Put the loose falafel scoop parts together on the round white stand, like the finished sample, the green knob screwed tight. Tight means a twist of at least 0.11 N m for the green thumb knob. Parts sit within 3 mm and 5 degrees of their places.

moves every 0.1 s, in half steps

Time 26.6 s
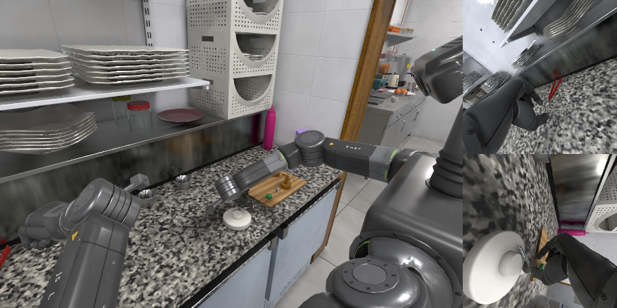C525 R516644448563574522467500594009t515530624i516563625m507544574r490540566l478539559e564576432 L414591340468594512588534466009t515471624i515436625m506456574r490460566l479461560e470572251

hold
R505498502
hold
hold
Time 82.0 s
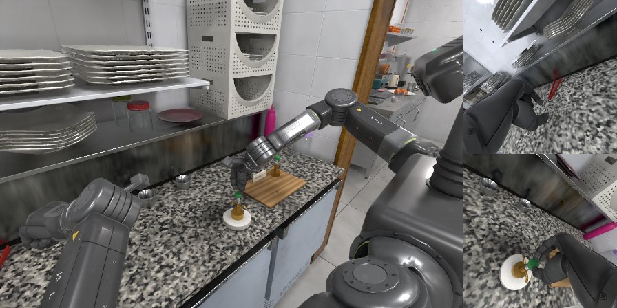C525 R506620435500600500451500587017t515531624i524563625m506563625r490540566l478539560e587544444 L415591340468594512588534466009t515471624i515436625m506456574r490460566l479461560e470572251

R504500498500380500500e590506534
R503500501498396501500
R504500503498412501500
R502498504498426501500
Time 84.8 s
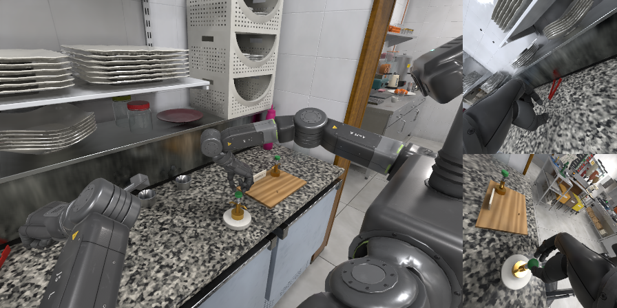C525 R506619435499600500594500534016t516531625i524563625m506562625r490540566l478539560e558555426 L414591340468594512588534466009t515471624i515436625m506456574r490460566l479461560e470572251

R504498500502372499500m500501500
R504500500500372500500e560462545
R502500499499370498500
R502500499500370500500
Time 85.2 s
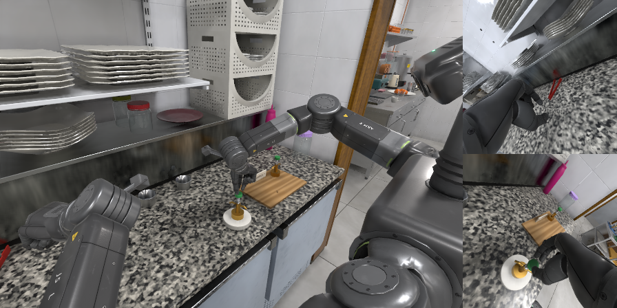C525 R506620435500600500532500595017t515531624i524563625m506563625r490540566l478539560e569546434 L414591340468594512588534466009t515471624i515436625m506456574r490460566l479461560e470572251

R504498498500372500500
R504500498500370500500
R504500498500372500500
R504500500500376500500
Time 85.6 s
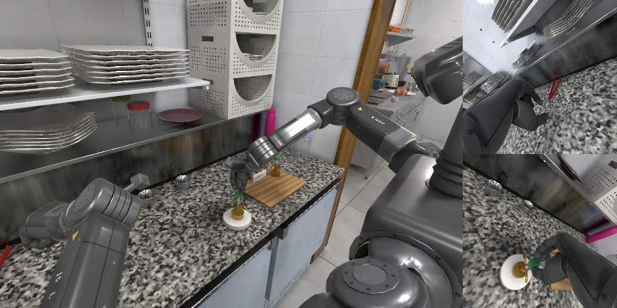C525 R506620435500600500446500584017t515531624i524563625m506563625r490540566l478539560e588543444 L415591340468594512588534466009t515471624i515436625m506456574r490460566l479461560e470572251

R504500500500382500500
R503498501500398500500
R501500502498416501500
R502498504498428501500
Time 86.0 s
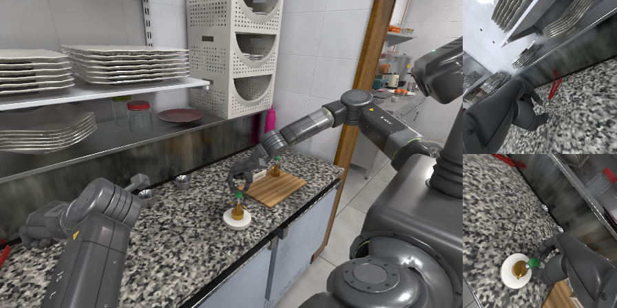C525 R506620435501600501404500528017t515531624i524563625m506563625r490540566l478539560e601545449 L415591340468594512588534466009t515471624i515436625m506456574r490460566l479461560e470572251

R502502504498440501500
R502508504499462503500
R504514503498494501500
R504510503500530500500e497518504
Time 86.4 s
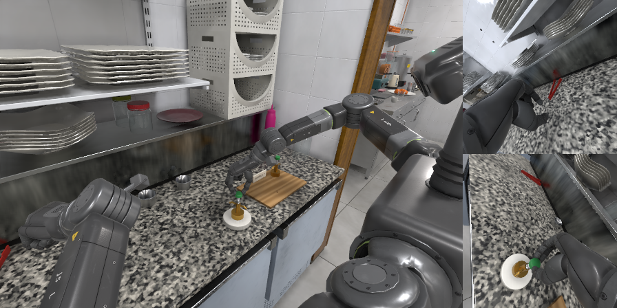C525 R506622435500600500400500502017t515531624i524563625m506563625r490540566l478539560e604548451 L414591340468594512588534466009t515471624i515436625m506456574r490460566l479461560e470572251

R504504500500556500500e492516502
R504502500500568500500
R503504501500582500500
R503502501500600500500
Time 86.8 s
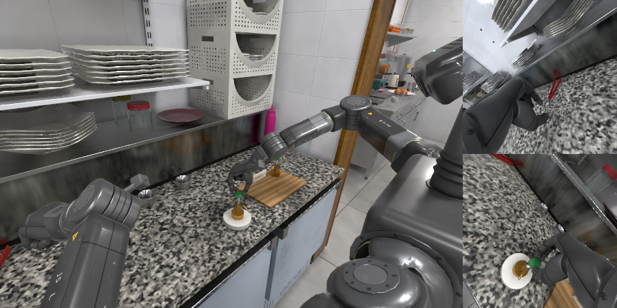C525 R507622435500600500410500543018t515531624i524563625m506564625r490540566l478539560e600550450 L415591340468594512588534467009t515471624i515436625m506456574r490460566l479461560e470572251

R502502499501616502500
R502502499501626502500t501500501
R503502501500632500500
R503502501502632499500
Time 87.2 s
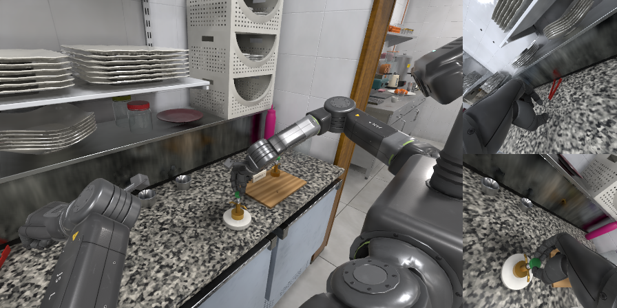C525 R506622435499600499470500596018t515530625i524563625m506563625r490540566l478539560e583551444 L414591340468594512588534467009t515471624i515436625m506456574r490460566l479461560e470572251

R502502499502632499500m501499499
R502502499502632499500t501501500e408524440
R504504498499632498500e414510435
R504502500499630498500m500498500e425504435
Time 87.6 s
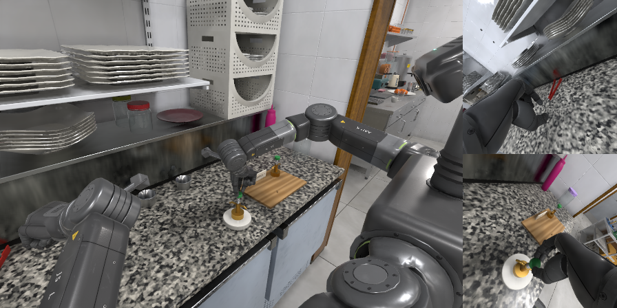C525 R506622435499600500556501583018t514530625i524563625m507564625r490540566l478539560e566554433 L414591340468594512588534467009t515471624i515436625m506456574r490460566l479461560e470571251

R502500499500632500500
R502502499502632499500t502501499
R504498500502614499500e459534461
R504486500500566500500m499498499e475500475
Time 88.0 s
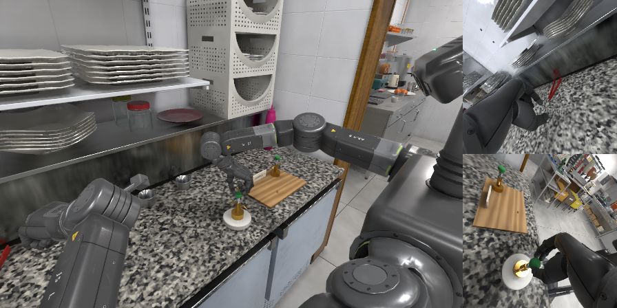C525 R506622435500600500599500512018t515530624i524563625m507563625r490540566l478539560e556560424 L414591340468594512588534466009t515471624i515436625m506456574r490460566l479461560e470572251

R504476500500526500500e490480485
R504480498t500501500m499498500
Rm500500501
Rt499500500m500501500
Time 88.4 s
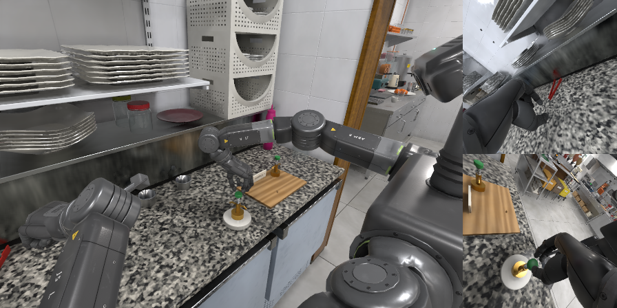C525 R506619435500600500600500501016t516531624i524563625m506562625r490540566l478539560e555557422 L415591340468594512588534466009t515471624i515436625m506456574r490460566l479461560e470571251

hold
R503498501500496500500m500501500
R504498500500460500500e509498513
R503498501500412500500
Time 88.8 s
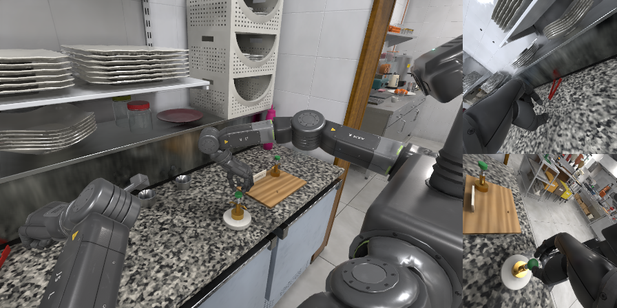C525 R506619435500600500599500510017t515531624i524563625m506563625r490540566l478539560e556557423 L414591340468594512588534466009t515471624i515436625m506456574r490460566l479461560e470572251

R503498501500380500500
R503496501500372500500
R504500500500370500500
R504500500500370500500e567470551
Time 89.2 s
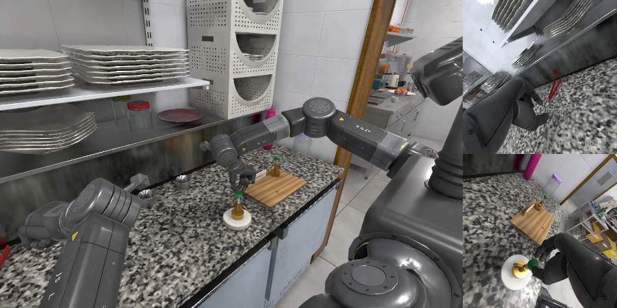C525 R506620435500600500558500582017t515531624i524563625m506563625r490540566l478539560e565548431 L414591340468594512588534467009t515471624i515436625m506456574r490460566l479461560e470572251

R504500500500372500500
R502500499500372500500
R504500498500372500500
R504500498500370500500
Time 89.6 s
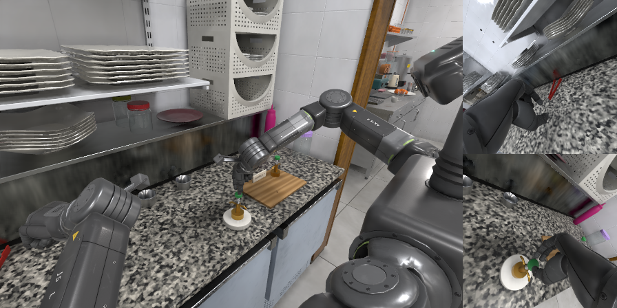C525 R506620435500600500473500596017t515531624i524563625m506563625r490540566l478539560e581544441 L414591340468594512588534466009t515471624i515436625m506456574r490460566l479461560e470572251

R504498498500374500500
R504500500500378500500e590504534
R503500501498394501500
R503500501498412501500
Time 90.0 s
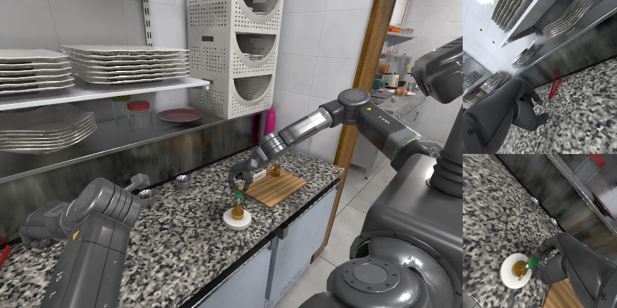C525 R507620435501600501411500545017t515531624i524563625m506563625r490540566l478539560e599544448 L415591340468594512588534466009t515471624i515436625m506456574r490460566l479461560e470572251

R501500502498426501500
R502500504498434501500
R501506506499456503500
R502514504499482503500
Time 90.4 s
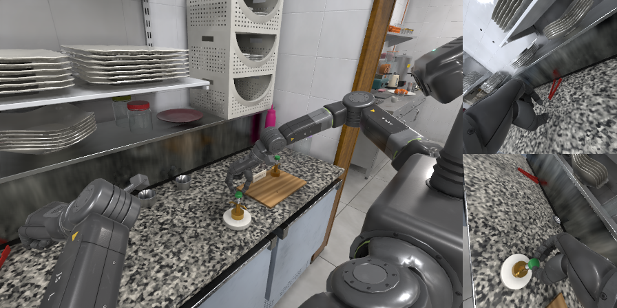C525 R506621435500600501400500502017t515531624i524563625m506563625r490540566l478539560e603547450 L414591340468594512588534466009t515471624i515436625m506456574r490460566l479461560e470572251

R504514500500520500500e497518504
R504506500500550500500e495518503
R504504500500566500500
R503502501500578500500t501499501
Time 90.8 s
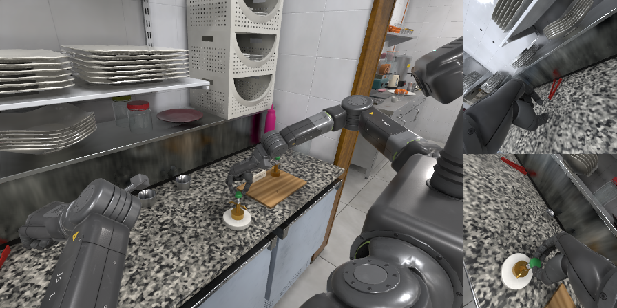C525 R506622435500600500404500527017t514531624i524563625m506563625r490540566l478539560e603550451 L415591340468594512588534466009t515471624i515436625m506456574r490460566l479461560e470572251

R503502501500594500500
R503504501500612500500
R503504501500622500500
R503502501502630499500
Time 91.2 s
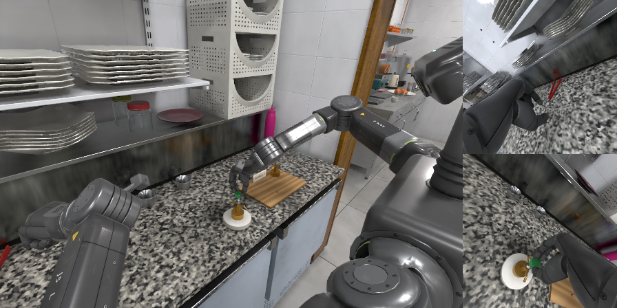C525 R506622435500600499444501583018t515530625i524563625m506563625r490540566l478539560e590550447 L415591340468594512588534467009t515471624i515436625m506456574r490460566l479461560e470572251

R502502499502632499500m501499500
R502502499502632499500
R502502499502632499500
R504502500502632499500e414520439
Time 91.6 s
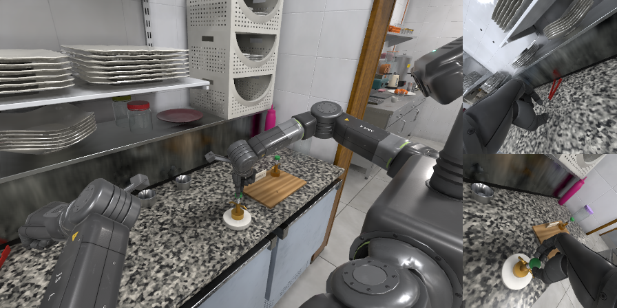C525 R506622435499600499529501596018t514530625i524563625m507563626r490540566l478539560e571554437 L414591340468594512588534466009t515471624i515436625m506456574r490460566l479461560e470572251

R504502498502632499500m499499499e423506434
R502502499502632499500
R502502499502632499500t502501499
R503500501500624500500e456532455
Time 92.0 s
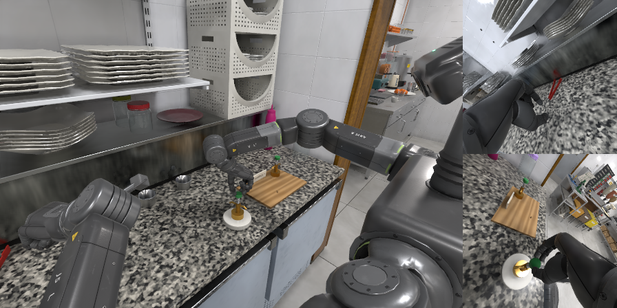C525 R506622435500600500593500537018t514530625i524563625m506563625r490540566l478539560e558559427 L414591340468594512588534467009t515471624i515436625m506456574r490460566l479461560e470572251

R504488500500582500500t502501500
R504476500502528499500t501501500
R504480500502458499500t500505499i500498499m500498499r500500499l501500499
R504488500500406500500t499500500i501500500m500500501r500500501l501500500e525462523
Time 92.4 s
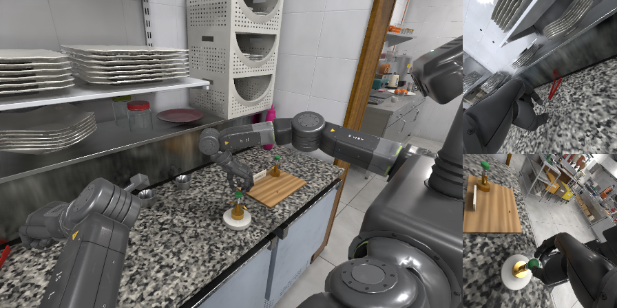C525 R506620435500600500599500513016t516532624i524562625m506562624r490540566l478539560e556557424 L414591340468594512588534466009t515471624i515436625m506456574r490460566l479461560e470572251

R504496500500378500500i500501500r500500501e541456535
R503498501500372500500
R502498499500370500500
R504500498500370500500e565466547
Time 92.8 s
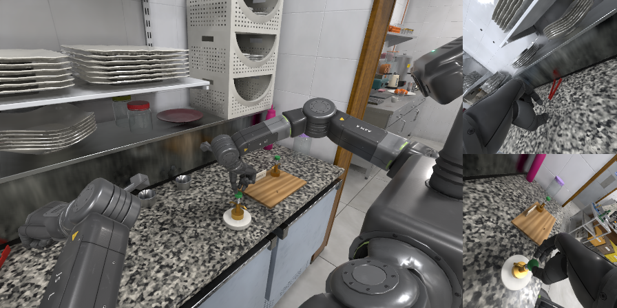C525 R506620436500600500555500584017t515531624i524563625m506563626r490540567l479539560e565548431 L415591340468594512588534466009t515471624i515436625m506456574r490460566l479461560e470572251

R504500498500370500500
R504500498500370500500
R504500498500370500500
R504500498500372500500
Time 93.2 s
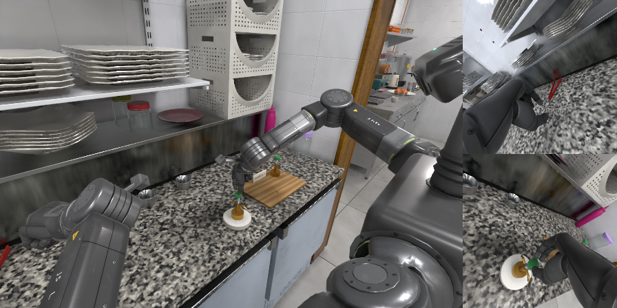C525 R506620435500600500469500595017t515531624i524563625m506563626r490540567l479539560e582544442 L415591340468594512588534466009t515471624i515436625m506456574r490460566l479461560e470572251

R503500501500374500500
R503500501500380500500
R503498501499396503500e567506521
R503500501498414501500
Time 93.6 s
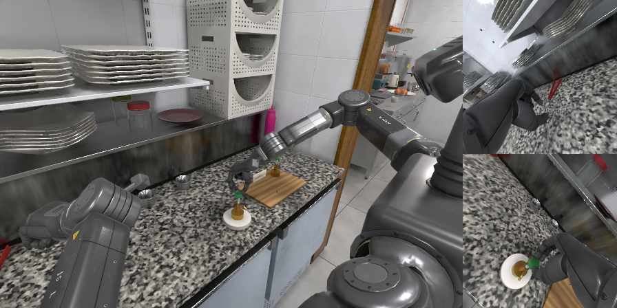C525 R506620435501600501409500542017t515531624i524563625m506563626r490540567l479539560e599545449 L415591340468594512588534466009t515471624i515436625m506456574r490460566l479461560e470572251

R502500504498428501500
R502500504498438501500
R502508504499462503500
R504514503501490502500
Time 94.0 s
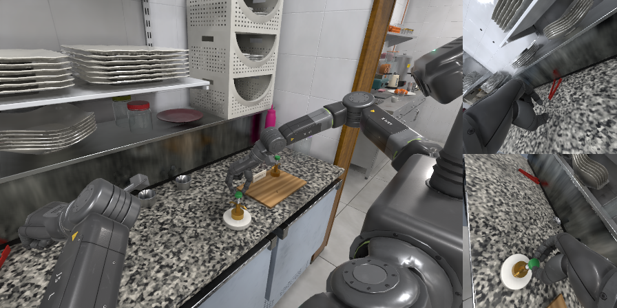C525 R506621435500600501400500502017t515531624i524563625m506563626r490540567l479539560e603547450 L414591340468594512588534467009t515471624i515436625m506456574r490460566l479461560e470572251

R505512502500526500500e497518504
R504504500499554498500e493524504
R503504501500568500500m500500499
R503504501500580500500
